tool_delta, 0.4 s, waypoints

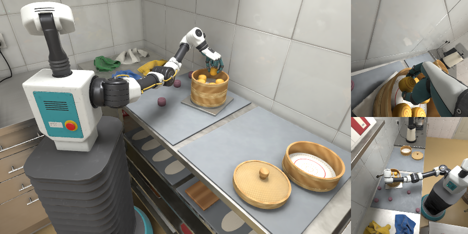R 227 567 1270, 8 100 -3, 93 -9 -36, 36, tips 15 21 124, 24 71 125, 7 72 125, -10 42 59, -21 41 53. Base. Camera 759, 1 58 82, 100 -1 0

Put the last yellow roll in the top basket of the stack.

R499496544500500499485t500506499i500496499m500498500r500500500l501500500 B500500500
